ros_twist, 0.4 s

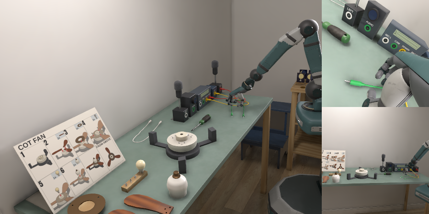R 502 -35 45, 6 18 -98, 93 -37 -1, 16, tips 17 25 107, 17 69 108, 7 43 74. Base. Camera 463 1680 746, 27 -89 -37, -96 -25 -10

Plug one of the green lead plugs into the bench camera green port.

twist: {linear: {x: 0.040, y: 0.047, z: -0.085}, angular: {x: 0.01, y: -0.03, z: 0.09}}
gripper: {position: 0.016}
thumb: {thumb_x: 0.000, thumb_y: 0.000, thumb_z: 0.000}
index: {index_x: 0.000, index_y: 0.000, index_z: 0.000}
middle: {middle_x: 0.000, middle_y: 0.000, middle_z: 0.000}
cmd_vel: {linear: {x: 0.000, y: 0.000}, angular: {z: 0.000}}
